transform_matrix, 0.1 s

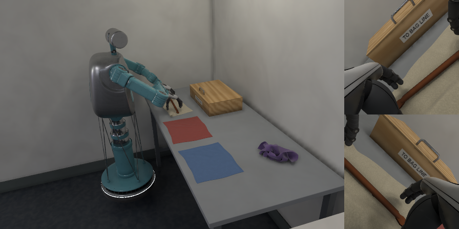R 445 -88 40, 2 0 -100, 100 1 2, 85, tips 15 -3 124, 21 97 125, 4 97 125. L 445 103 45, 3 0 -100, -100 -2 -3, 85, tips 15 4 125, 21 -96 126, 4 -97 125. Base. Camera -16 -2028 963, 20 87 -44, 96 -26 -8
right matrix: -0.011 1.000 0.025 0.445 1.000 0.011 0.002 -0.088 0.001 0.025 -1.000 0.040; gripper: 0.085; thumb: 0.015 -0.003 0.124; index: 0.021 0.097 0.125; middle: 0.004 0.097 0.125
left matrix: 0.016 -0.999 0.031 0.445 -1.000 -0.016 -0.001 0.103 0.001 -0.031 -1.000 0.045; gripper: 0.085; thumb: 0.015 0.004 0.125; index: 0.021 -0.096 0.126; middle: 0.004 -0.097 0.125
base: 0.000 0.000 0.000

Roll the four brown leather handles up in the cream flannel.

right matrix: -0.011 1.000 0.025 0.448 1.000 0.011 0.002 -0.088 0.001 0.025 -1.000 0.039
left matrix: 0.016 -0.999 0.039 0.445 -1.000 -0.016 0.003 0.103 -0.002 -0.039 -0.999 0.043
